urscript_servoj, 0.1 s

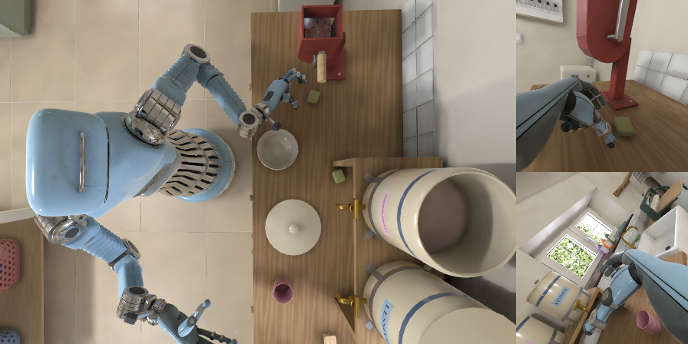R joints 25 21 6 134 35 -58 96, 541 -94 356, 26 96 8, 97 -26 -1, 108, tips 16 23 126, 25 155 127, 7 155 127, -11 156 122, -28 156 103. L joints -27 35 12 133 -28 -101 134, 233 565 55, 59 41 -69, 51 -86 -7, 75, tips 16 -43 128, 26 -135 127, 6 -135 127, -9 -63 72, -21 -61 62. Torso joints 407. Camera 347 273 1072, -2 -1 -100, 71 70 -2
servoj([0.4388, 0.3671, 0.0980, 2.3361, 0.6193, -1.0065, 1.6776]) # right
rq_move(0) # right
set_thumb([0.016, 0.023, 0.126]) # right
set_index([0.025, 0.155, 0.127]) # right
set_middle([0.007, 0.155, 0.127]) # right
set_ring([-0.011, 0.156, 0.122]) # right
set_little([-0.028, 0.156, 0.103]) # right
servoj([-0.4672, 0.6134, 0.2169, 2.3193, -0.4829, -1.7697, 2.3474]) # left
rq_move(77) # left
set_thumb([0.016, -0.043, 0.128]) # left
set_index([0.026, -0.135, 0.127]) # left
set_middle([0.006, -0.135, 0.127]) # left
set_ring([-0.009, -0.063, 0.072]) # left
set_little([-0.021, -0.061, 0.062]) # left
set_torso([0.407])

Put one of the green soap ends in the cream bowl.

servoj([0.4383, 0.3661, 0.0965, 2.3343, 0.6182, -1.0054, 1.6768]) # right
servoj([-0.4509, 0.6187, 0.2209, 2.2964, -0.4672, -1.7668, 2.3384]) # left
set_thumb([0.016, -0.043, 0.127]) # left
set_ring([-0.009, -0.064, 0.072]) # left
set_little([-0.020, -0.061, 0.062]) # left
